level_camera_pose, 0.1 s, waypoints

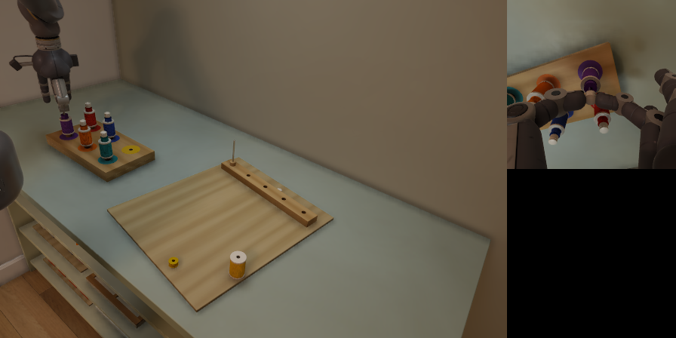R -536 474 1018, 0 100 0, -54 -1 84, 10, tips 0 -19 157, 30 94 176, 0 14 159, -30 94 176. Base. Camera 606, 5 53 84, 100 -8 0
R366618504500600500446499584010t500500500i500500500m500500500r500500500 B500500500

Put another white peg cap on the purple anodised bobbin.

R366620504500600500447500585000t500507497m500488494
